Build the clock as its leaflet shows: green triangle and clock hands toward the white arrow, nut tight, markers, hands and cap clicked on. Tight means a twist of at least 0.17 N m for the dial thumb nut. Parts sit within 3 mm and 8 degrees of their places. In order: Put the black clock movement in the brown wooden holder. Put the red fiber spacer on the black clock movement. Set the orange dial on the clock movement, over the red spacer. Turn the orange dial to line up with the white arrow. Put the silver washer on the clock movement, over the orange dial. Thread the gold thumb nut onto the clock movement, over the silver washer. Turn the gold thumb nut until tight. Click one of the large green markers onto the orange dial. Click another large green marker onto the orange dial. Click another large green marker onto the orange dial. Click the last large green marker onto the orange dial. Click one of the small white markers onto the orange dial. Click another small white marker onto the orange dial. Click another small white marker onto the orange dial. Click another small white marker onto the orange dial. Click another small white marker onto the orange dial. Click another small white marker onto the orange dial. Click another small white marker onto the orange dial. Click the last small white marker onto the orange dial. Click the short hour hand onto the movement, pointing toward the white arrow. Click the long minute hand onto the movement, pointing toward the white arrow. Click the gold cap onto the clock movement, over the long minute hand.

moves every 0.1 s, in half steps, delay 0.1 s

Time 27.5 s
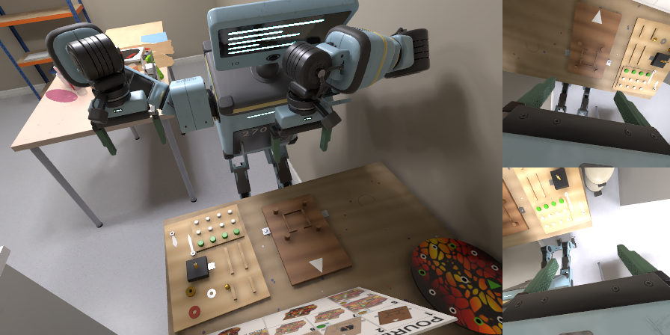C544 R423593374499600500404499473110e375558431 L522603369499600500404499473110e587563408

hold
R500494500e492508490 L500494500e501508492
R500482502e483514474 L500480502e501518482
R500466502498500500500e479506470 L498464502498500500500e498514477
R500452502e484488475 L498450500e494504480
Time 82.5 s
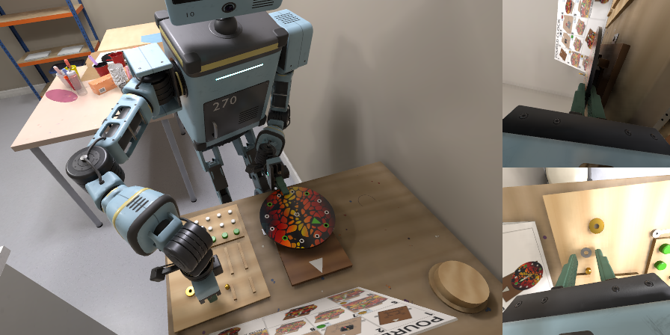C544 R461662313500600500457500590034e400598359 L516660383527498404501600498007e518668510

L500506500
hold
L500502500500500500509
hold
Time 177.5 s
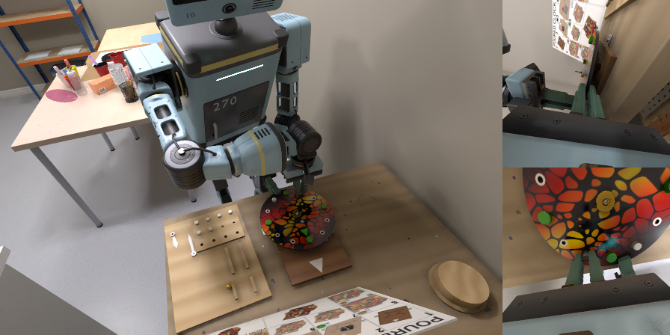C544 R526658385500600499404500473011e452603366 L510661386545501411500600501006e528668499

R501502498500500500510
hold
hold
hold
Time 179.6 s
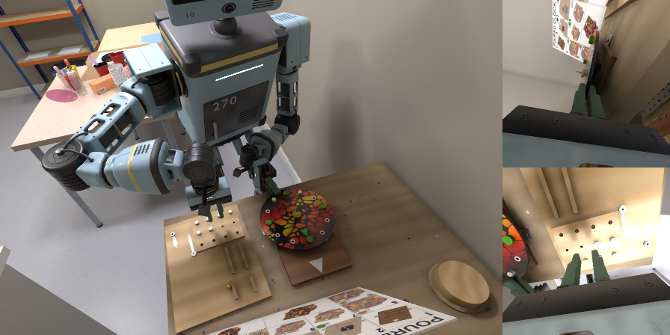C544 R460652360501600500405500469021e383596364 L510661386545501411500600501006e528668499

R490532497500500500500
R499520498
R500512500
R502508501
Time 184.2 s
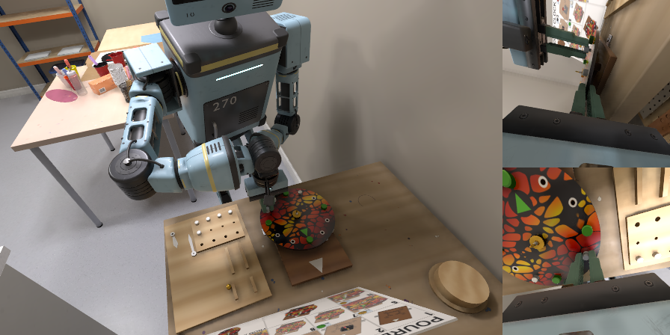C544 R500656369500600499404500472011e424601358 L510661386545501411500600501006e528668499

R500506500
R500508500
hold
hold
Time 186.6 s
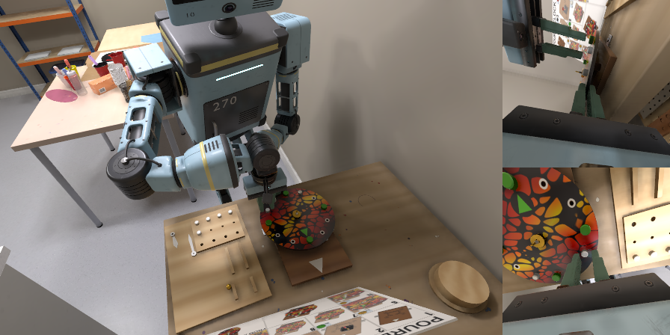C544 R498653369500600499404500472021e422600358 L510661386545501411500600501006e528668499

R401494474
R388502470500498500500
R386502470500498500500
R386500470502496501500e386480530
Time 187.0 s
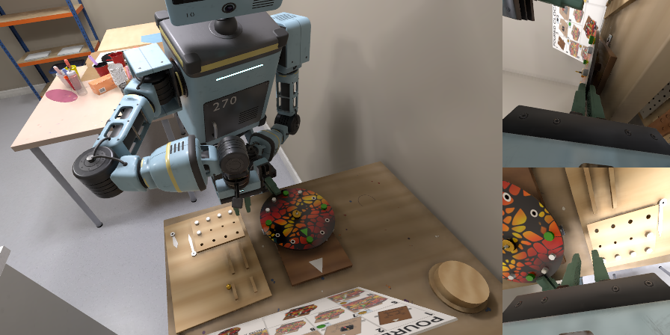C544 R478651363501600499404500471021e401598359 L510661386545501411500600501006e528668499

R388500470e392476538
R399506474
R418514479499498502500
R450526487
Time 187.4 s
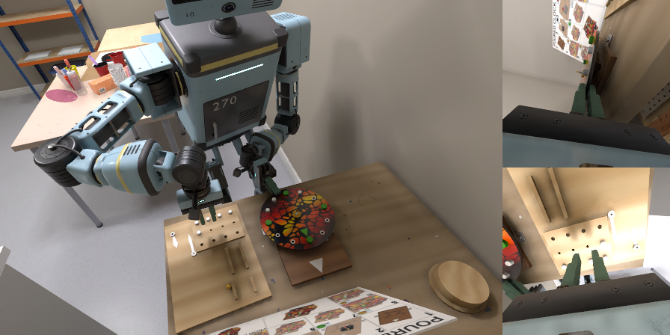C544 R454651357501600500405501470021e378594367 L510661386545501411500600501006e528668499

R477534493
R493528496
R499520498
R502512501
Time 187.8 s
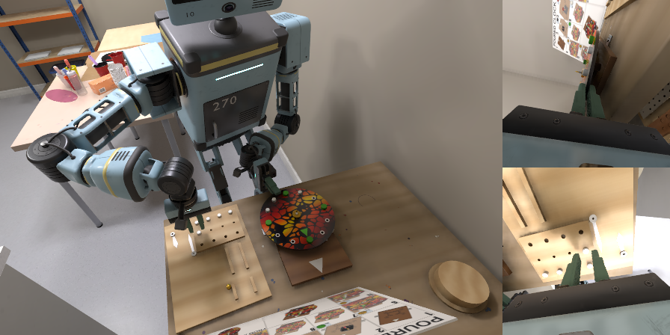C544 R447657355500600500405500469021e372595370 L510661386545501411500600501006e528668499

R502506501
hold
R500502500
hold
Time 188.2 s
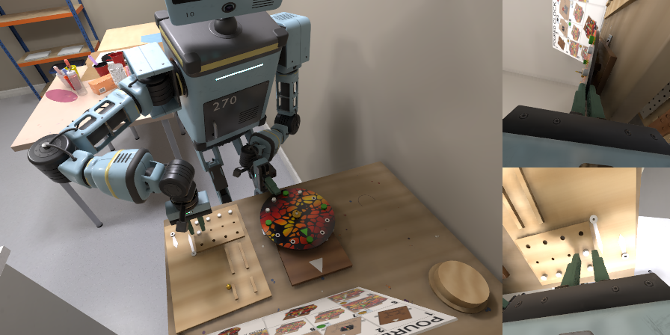C544 R447659355500600500405500469021e373596370 L510661386545501411500600501006e528668499

hold
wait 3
R500514500
R500528500
R500522500
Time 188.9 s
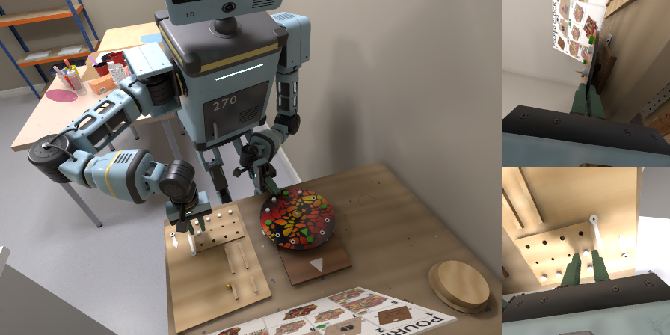C544 R447660355500600499405500469021e373596370 L510661386545501411500600501006e528668499

R502508501501500498478
hold
R500500500500500500500
hold
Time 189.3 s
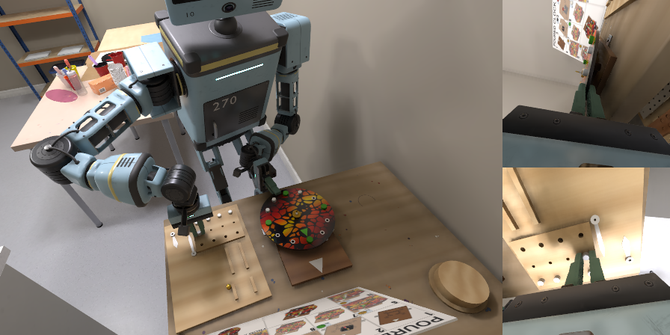C544 R448663356501600500405501469012e373597370 L510661386545501411500600501006e528668499

R500498500
R500486500
R502472499
R512454502
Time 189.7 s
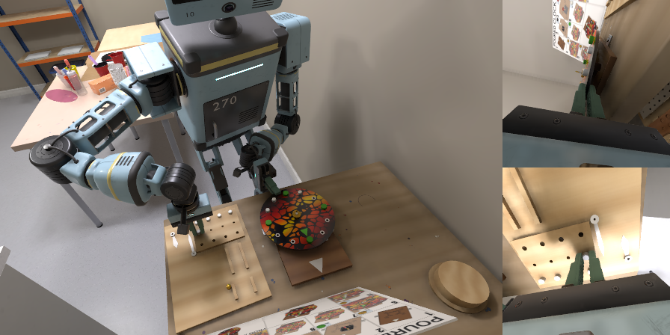C544 R448661356500600500405500469011e373597370 L510661386545501411500600501006e528668499

R529444507
R566458518
R603480527500502500500e598504452
R624496533
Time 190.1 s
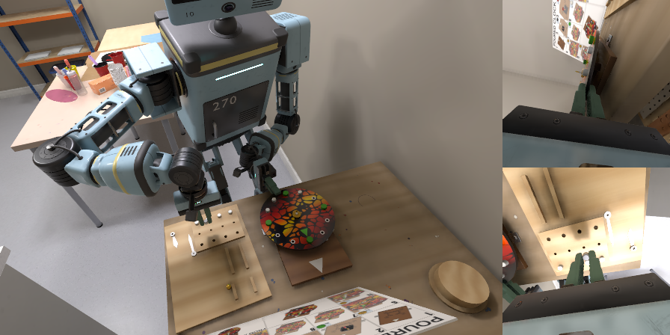C544 R458652358501600500405500469011e378595367 L510661386545501411500600501006e528668499

R627498535500502500500
R627500535
R627500535
R627500535500502500500
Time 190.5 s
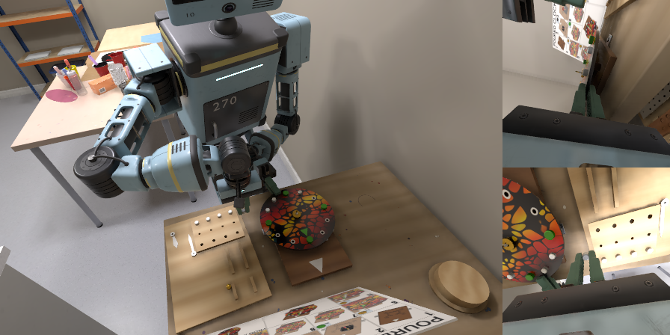C544 R485651366500600500405500470011e405598358 L510661386545501411500600501006e528668499

R627500534
R627500534
R627500535499502498500
R624500533
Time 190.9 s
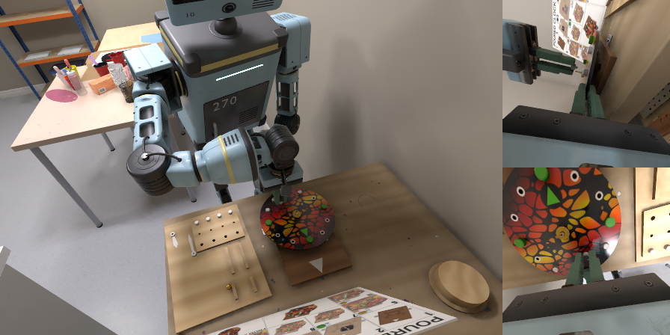C544 R513651373499600500404499471011e434600359 L510661386545501411500600501006e528668499

R612502530
R585508522
R555514512
R524518503
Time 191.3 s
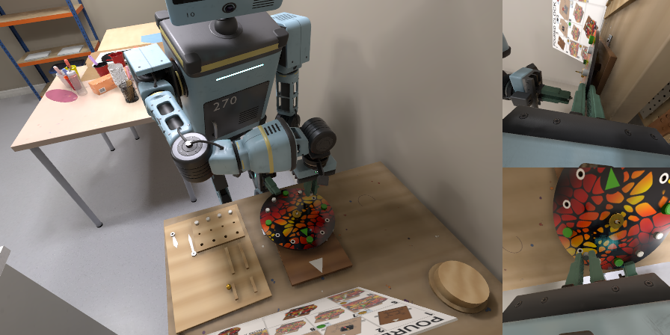C544 R535652379500600500404500472011e457599368 L510661386545501411500600501006e528668499

R506516500
R499512498
R499508498
hold
